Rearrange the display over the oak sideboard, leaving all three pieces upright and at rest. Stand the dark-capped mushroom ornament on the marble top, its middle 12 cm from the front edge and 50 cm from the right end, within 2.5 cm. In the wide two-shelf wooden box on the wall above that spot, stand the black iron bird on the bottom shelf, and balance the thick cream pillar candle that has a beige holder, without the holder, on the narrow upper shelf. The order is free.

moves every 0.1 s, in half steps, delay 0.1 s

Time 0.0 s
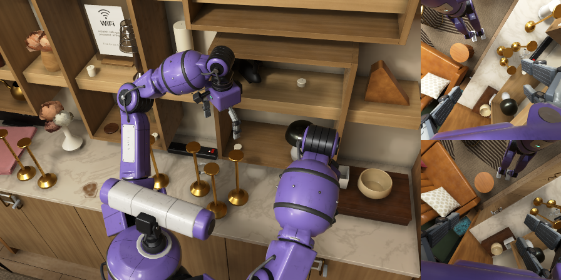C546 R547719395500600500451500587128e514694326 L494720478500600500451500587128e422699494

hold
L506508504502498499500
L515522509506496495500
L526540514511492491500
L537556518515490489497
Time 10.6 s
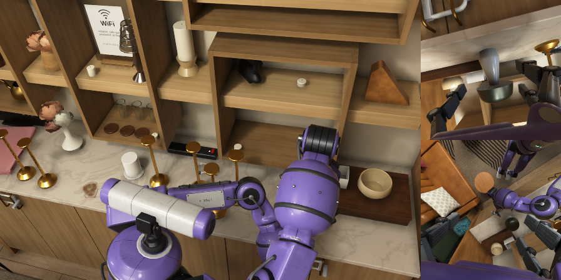C546 R547719395500600500451500587128e514694326 L554845447526534591404500528112e511764442

L500396504e481396491
L500392509500498500497e474396496
L493396514500500500497e470408516
L489396523500500500495e465414529
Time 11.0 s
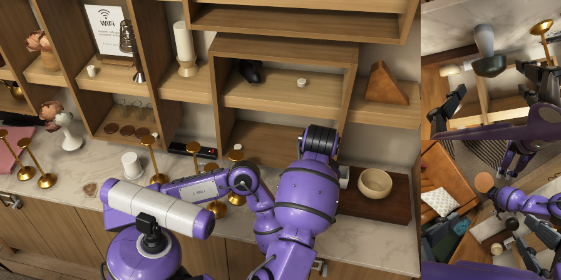C546 R547720395500600500451500587128e515694326 L553822448526534590404500528112e507741439

L484402536500500500500
L478408548502502499497
L472414559502504499500
L468422565502504499495
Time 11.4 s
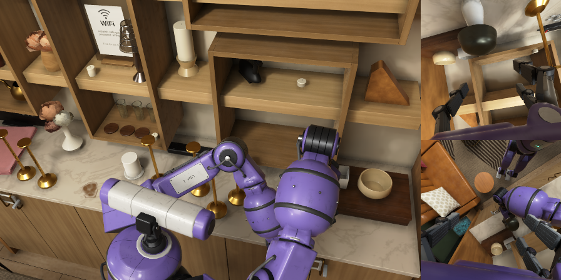C546 R547719395500600500451500587128e515694326 L549800457528534590405500530104e497722448

L466432569502504499500
L464436574502504499496
L463436577502504499500
L461438577503504501495
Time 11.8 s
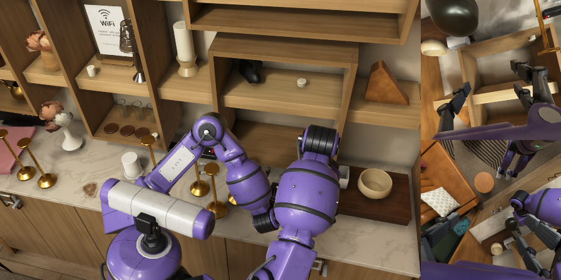C546 R547719395500600500451500587128e515694326 L541785473532533589406501534095e483708462

L460438576503506501500e409460562
L462438575500506500496
L462438575500504500500e399490582
L462438575502504499495e397506587
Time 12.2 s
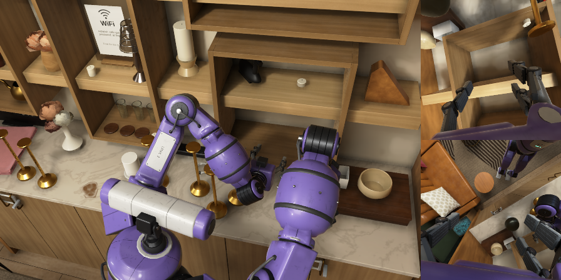C546 R547719395500600500451500587128e515694326 L531769491537533587408500539086e456699482

L461440577502506499500e393522587
L463438577502506499496e390532581
L463438577502504499500e391542574
L462438575502504499495e395550564
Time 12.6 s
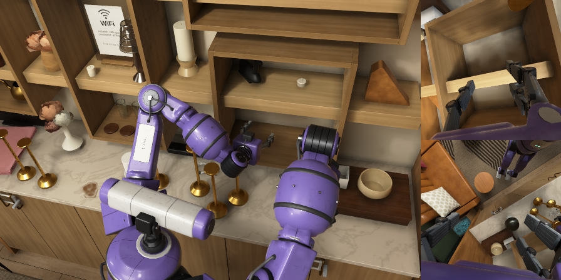C546 R547719395500600500451500587128e514694326 L523757507541533585410500543077e437704497

L462438575502506499500e399556553
L463436577502506499496e405556542
L462440575502504499500e415552530
L464444570502504499500e428552525
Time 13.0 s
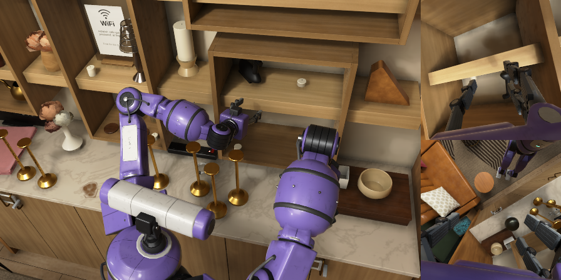C546 R547719395500600500451500587128e514694326 L515743524545532583412500547068e414715509

L471452557502504499500
L479462545501504497497
L487476528
L490484518502500499500
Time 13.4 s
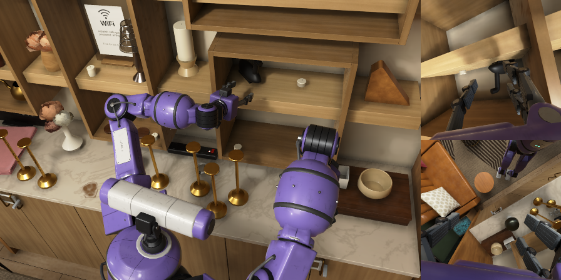C546 R547719395500600500451500587128e514694326 L508733536548532582414500550065e401725512

L495492509
L498496505
hold
hold
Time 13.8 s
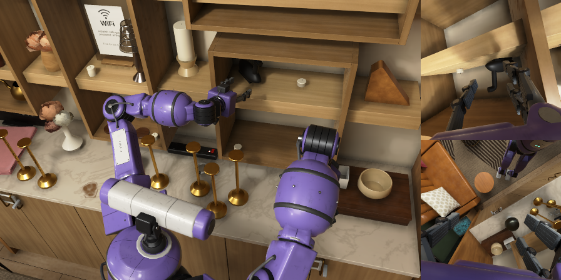C546 R547719395500600500451500587128e514694326 L507731537548531582414500550065e399726512

hold
L507494510505502502500
L514488525512504503500
L521484541519504502500
L527480554523504503500
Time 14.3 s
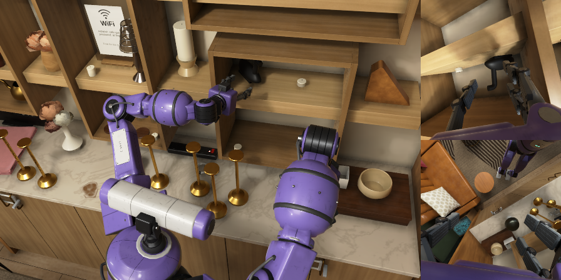C546 R547719395500600500451500587128e514694326 L509730540549528583414497551065e399726513

L535478567524504504500
L541480576521504503500
L542490573
L539496566e529490500
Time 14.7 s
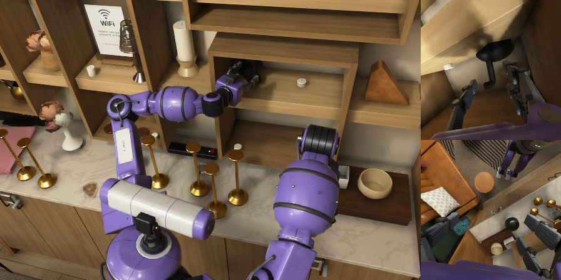C546 R547719395500600500451500587128e514694326 L518725557550515585416484552065e404727514

L531498552e526490499
L525498539502500499500e520494500
L519502531
L515500524
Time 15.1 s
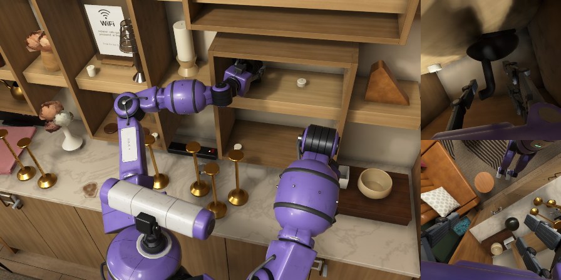C546 R547719395500600500451500587128e515694326 L524725568550514585416484552065e410725514

L508498512
hold
hold
L500500500500500500460
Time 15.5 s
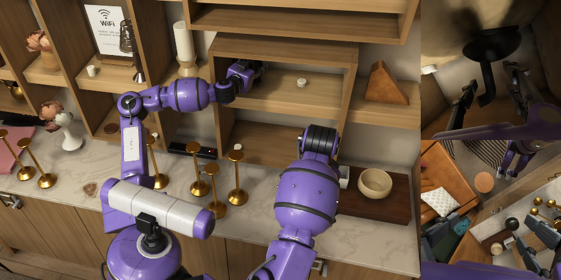C546 R547719395500600500451500587128e514694326 L526725570550514585416484552065e411725514

L501500502500500500460
L501500502500500500460
L500500500
L498498501500500500460
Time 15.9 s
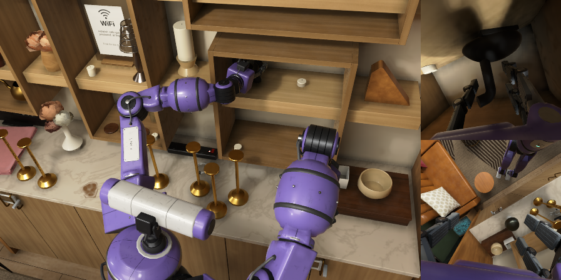C546 R547719395500600500451500587128e515694326 L526725570551514585416484552055e411725514

L498498501500500500462
hold
hold
hold
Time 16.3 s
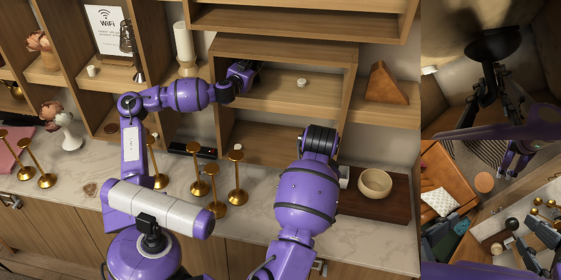C546 R547719395500600500451500587128e514694326 L526725570550514585416484552026e411725514

hold
hold
hold
L499492498
L499484498
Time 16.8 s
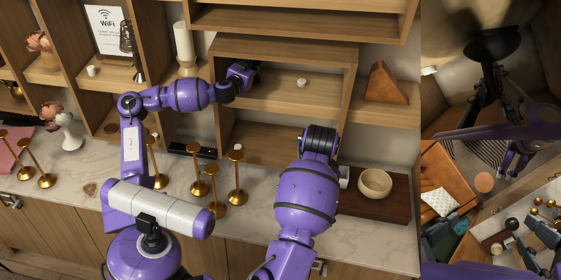C546 R547719395500600500451500587128e514694326 L526725570550514585416483552020e411725514

L501478497
L500476496
L498482496
L498488496
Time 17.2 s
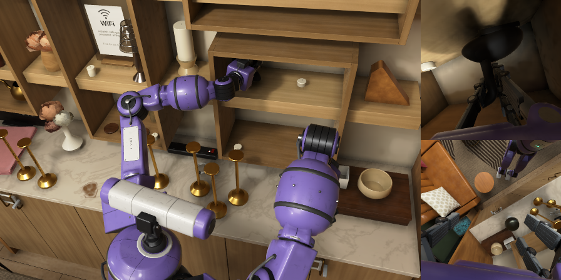C546 R547719395500600500451500587128e514694326 L526722571550515585416485552021e411724514

hold
hold
L500498500505500502500
L499498498
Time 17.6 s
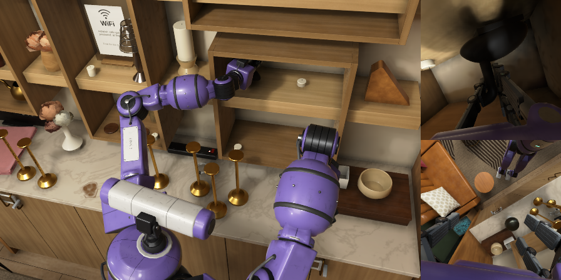C546 R547719395500600500451500587128e514694326 L526721570551514585416485552020e411724513

hold
hold
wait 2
L500496496
hold
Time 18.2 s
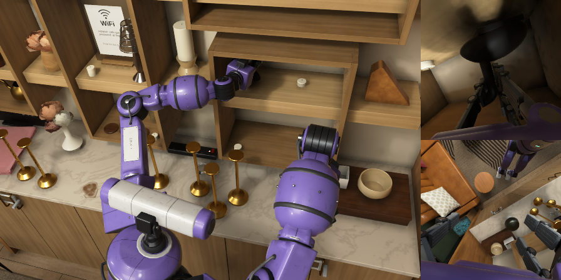C546 R547719395500600500451500587128e514694326 L526722570550514585416484552020e411724513

hold
hold
L490490483506500499500
L480486465508500498500
